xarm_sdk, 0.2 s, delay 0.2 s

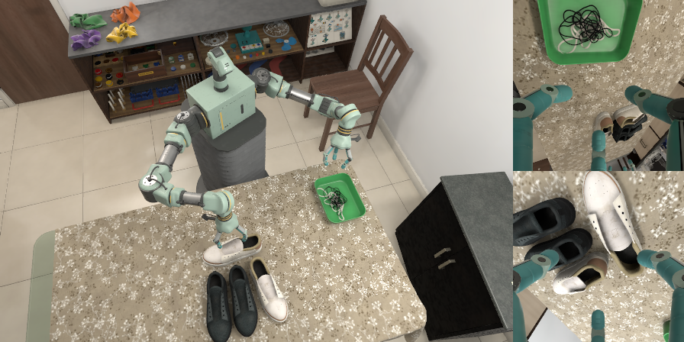R 540 -361 254, 19 -7 -98, -11 99 -9, 101, tips 0 -59 147, 50 29 147, -51 29 146. L 577 218 294, 24 -37 -90, 96 20 17, 70, tips 0 43 146, 37 -21 147, -37 -21 147. Base. Camera 994 -568 1564, -41 32 -85, 64 77 -1
right.set_servo_cartesian([540.4, -361.2, 254.3, -174.7, 10.2, -172.5])
right.set_gripper_position(604)
right.move_thumb(0.0, -58.8, 146.6)
right.move_index(50.2, 29.0, 146.9)
right.move_middle(-51.0, 28.7, 146.4)
left.set_servo_cartesian([577.4, 218.4, 294.0, 169.1, 23.8, 97.2])
left.set_gripper_position(417)
left.move_thumb(0.0, 42.8, 146.2)
left.move_index(37.2, -21.2, 146.7)
left.move_middle(-37.3, -21.2, 147.0)
base.move(0.0, 0.0, 0.0)

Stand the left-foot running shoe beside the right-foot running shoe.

finish()
